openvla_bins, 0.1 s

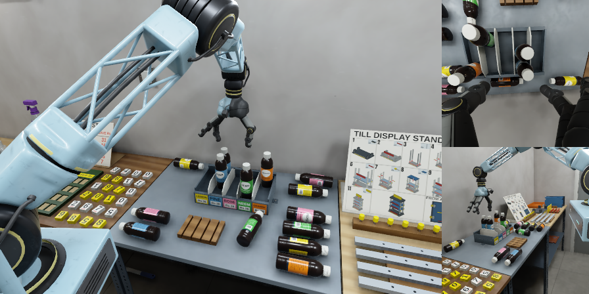R 47 -30 1115, 0 89 45, -91 -18 37, 104, tips 0 -65 176, 30 124 157, 0 62 178, -30 124 157. Base. Camera 717, -6 -88 -47

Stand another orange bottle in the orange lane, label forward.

131 128 133 128 127 127 210 128 125 128 128 128 128 128 131 128 128 128 128 128 128 128
